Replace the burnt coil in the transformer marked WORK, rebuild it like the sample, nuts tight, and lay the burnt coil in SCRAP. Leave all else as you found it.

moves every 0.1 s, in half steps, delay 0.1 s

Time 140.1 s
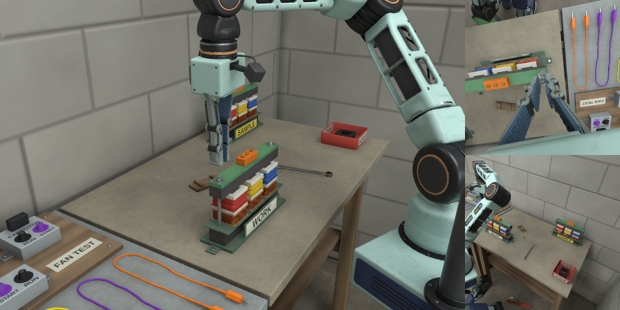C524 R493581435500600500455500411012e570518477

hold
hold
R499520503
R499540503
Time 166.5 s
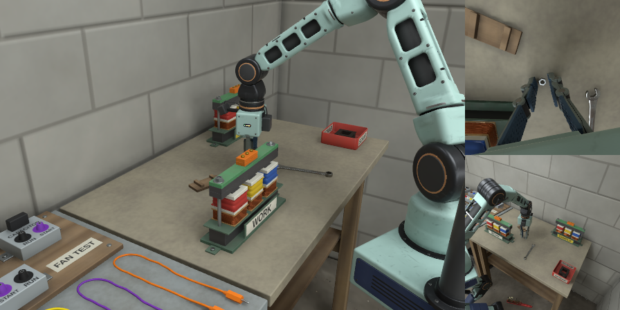C524 R512628509500600500525500597024e579511473

R500500500500500500476
hold
hold
hold
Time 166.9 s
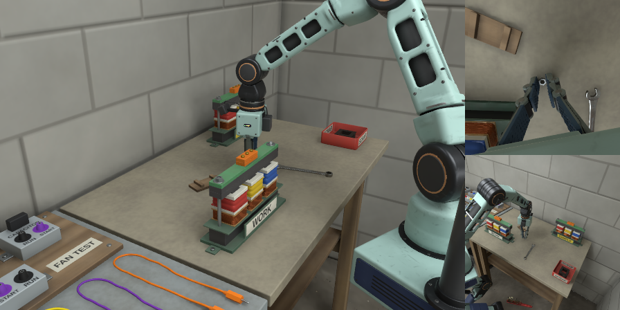C524 R512628509500600500525500597013e579511473

hold
hold
hold
hold
R500468500
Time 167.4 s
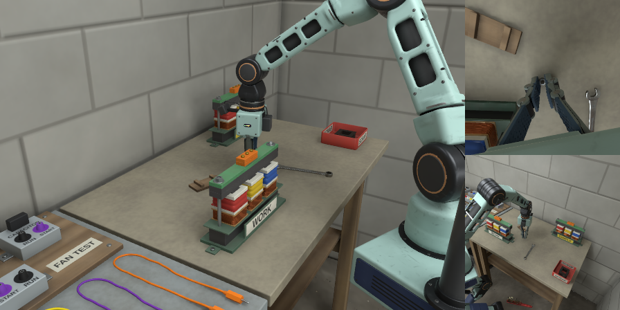C524 R512628509500600500525500597012e579511473

R501436497500498500500
R505414491500488500500
R506410484499474498500
R507420481499446498500e528482475
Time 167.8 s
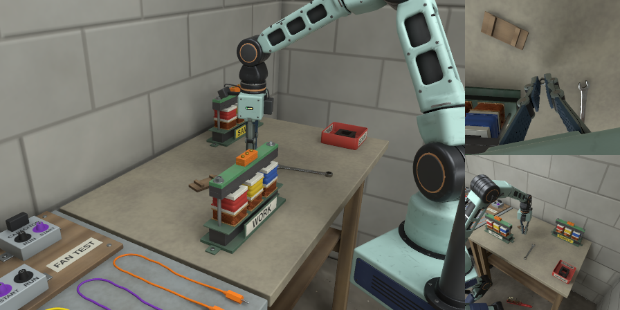C524 R513611507500600500516500599012e583506466

R507434481499420498500e531488485
R510442480499410498500e529488486
R510440475499406498500e527486482
R511444472501406497500e526488481
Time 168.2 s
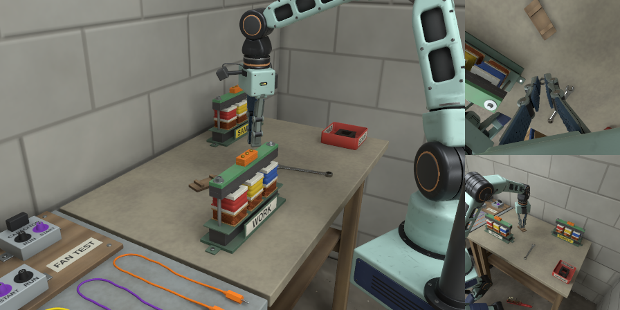C524 R515597502499600500453500588012e589502462

R511446472501406497500
R513452467499404498500
R514458464499406498500
R516466459499404498500
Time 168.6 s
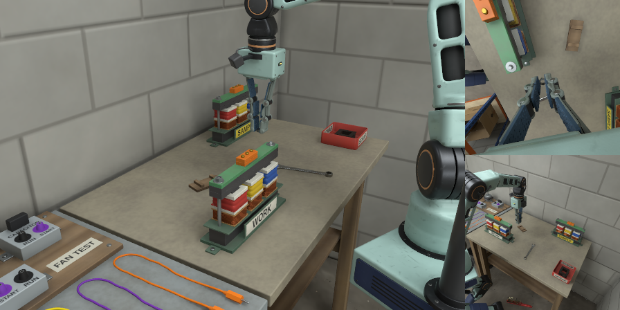C524 R517586496500600501407499537012e595500456

R518472454499404498500e528490480
R519480451499406498500e532492484
R519486451499410498500
R517494456499426498500
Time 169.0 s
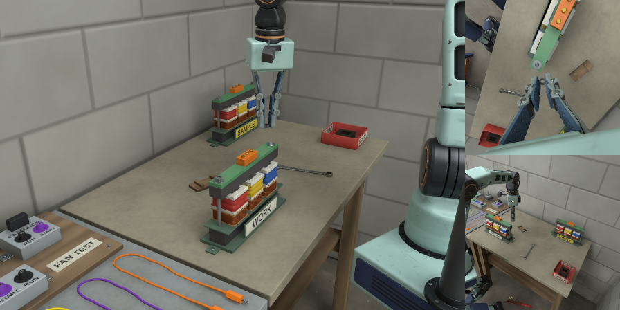C524 R520582487499600501403500477012e600498452

R513498467499448498500
R507500483497472499500
hold
hold
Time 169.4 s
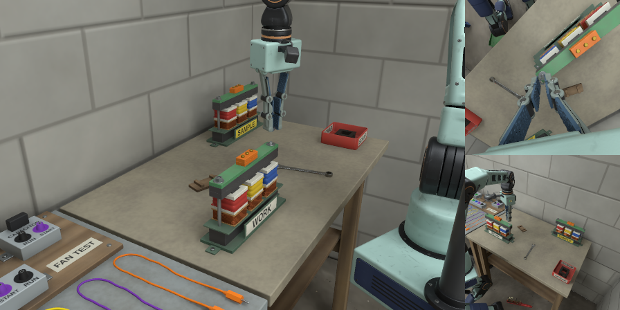C524 R523581481500600500416500446012e605498452

hold
R498522501
R497540504
R497538504
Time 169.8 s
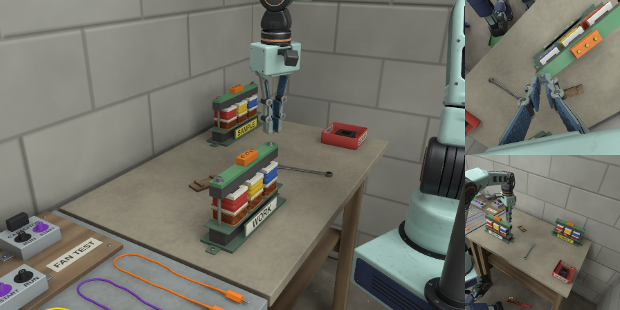C524 R522586481500600500416500446012e604499454

R499522503
R500516500
R500512500500508500500
R498508501500546500500
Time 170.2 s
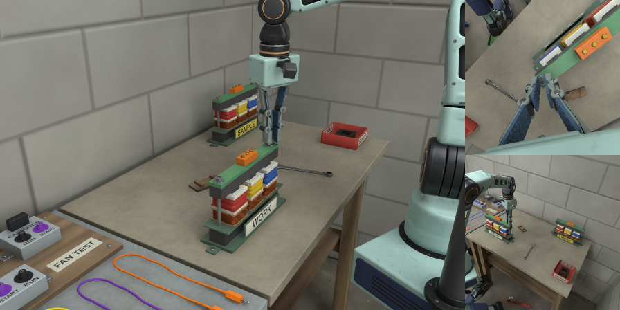C524 R523589482500600500414500448012e603499454

R498508501500588500500
R500508500501608502500
R500508500501614502500
R500508500500612500500
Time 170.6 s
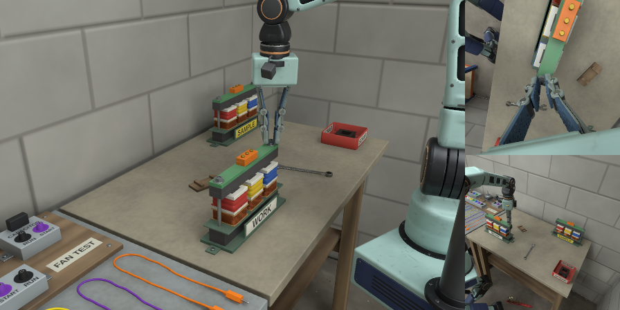C524 R522589482499600500402499519012e598495442

R500508500500612500500
R502506499500614500500
R502506499500614500500
R502506499500614500500
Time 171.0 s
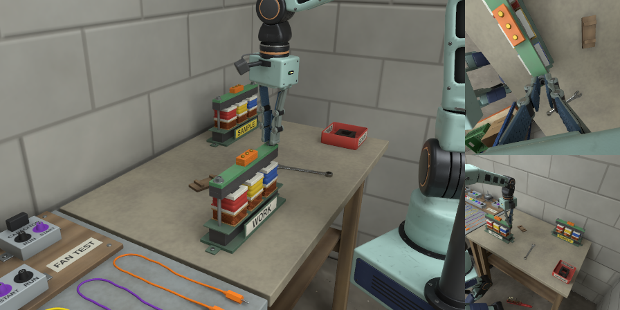C524 R522589482500600500447500585012e594494437

R502506499500614500500
R504506498500614500500
R503506496498614501500
R503506496498612501500
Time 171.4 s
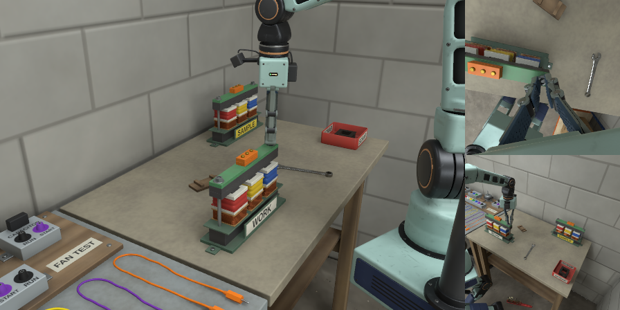C524 R522589482500600501528499596012e593494435

R503506496498614501500
R503506496498610501500
R502504495498606501500
R502504495498604501500
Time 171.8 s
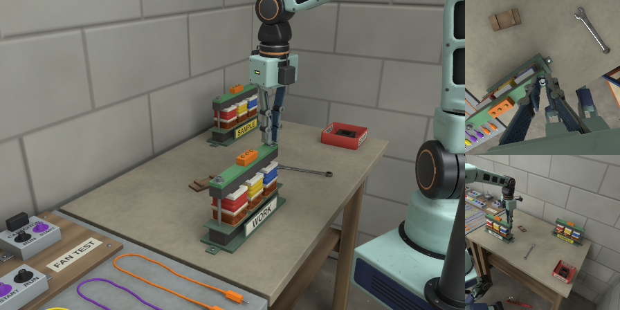C524 R522589482500600501589500546012e592494434

R502504495498602501500
R501502493498602501500
R501502493498602501500
R499502494498602501500
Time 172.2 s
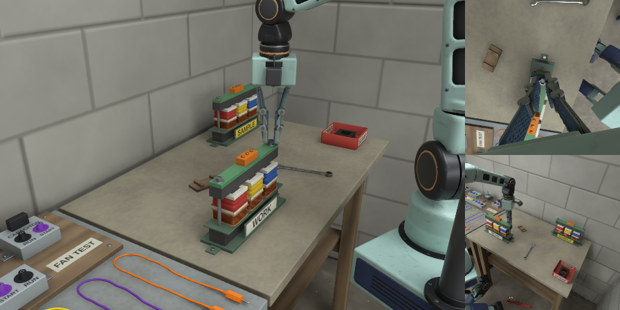C524 R522589482500600501596500472012e592494433

R499502494499602503500
R499500494499602503500
R497500495499604503500
R497500495498602501500
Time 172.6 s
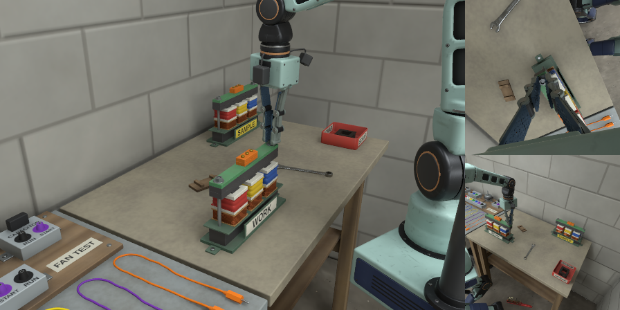C524 R523590482500600501551500414012e591494433

R497498495499602503500
R497498495499602503500
R498498496499598503500
R496498497498560501500
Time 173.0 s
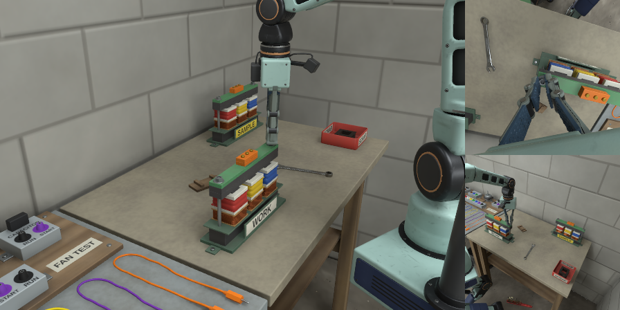C524 R523590482500600500480500402012e591494432

R496498497500524500500
hold
hold
R497498499499500503510
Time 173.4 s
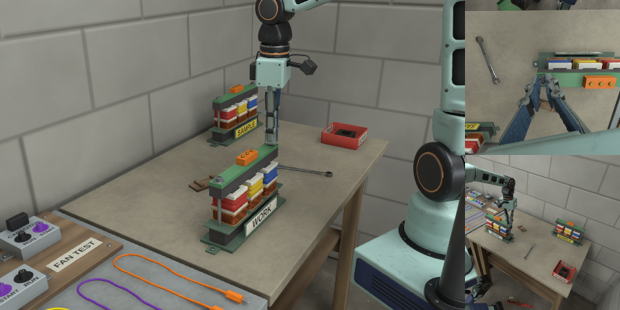C524 R523590482501600500470500405012e591494433

R499500498501492502500
R499500498500454500500
R500500500499414498500
R501500502499398498500
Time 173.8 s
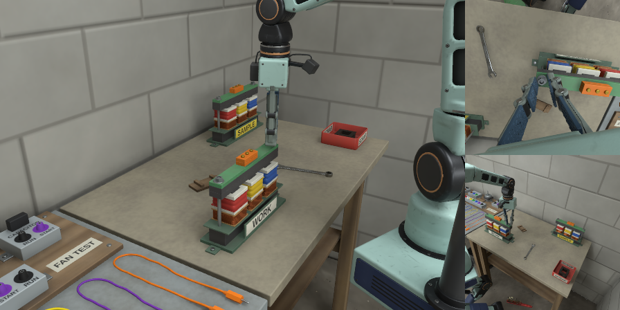C524 R522590482500600500502500400022e591494433

R500500500500392500500
R500500500500392500500e505502506
R500500500502394499500
R501500502501392497500
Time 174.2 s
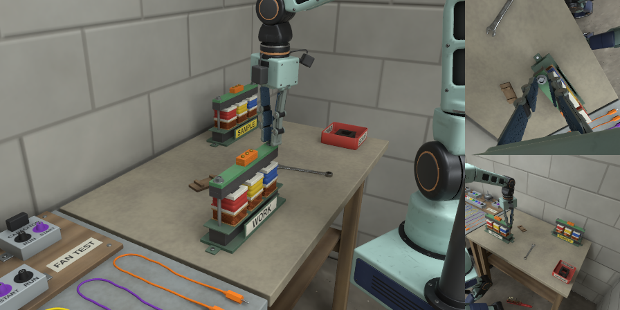C524 R523590482500600500573500432022e592494433

R498500496499392498500
R500502500499390498500
R501500502500394500500
R500500500499392498500
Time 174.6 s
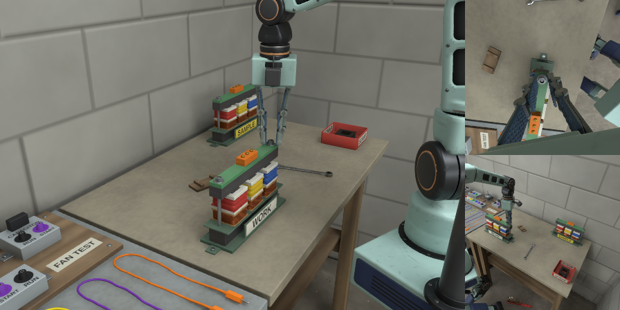C524 R522590482500600500600500506022e592494433

R500500500499392498500
R500500500499392498500
R500500500500392500500
R500500500500394500500e505500506
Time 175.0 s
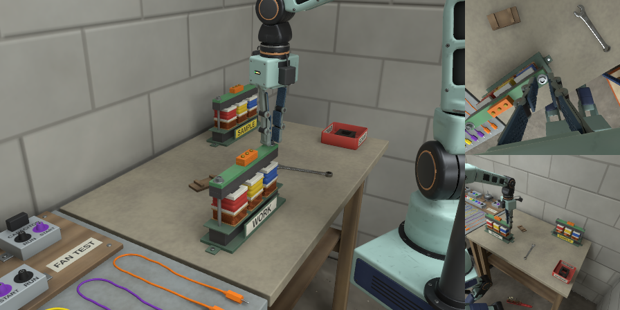C524 R522590482500600500565500576022e592494434

R500500500499392498500
R501502502501392497500
R499502498500392500500
R501500497500392500500
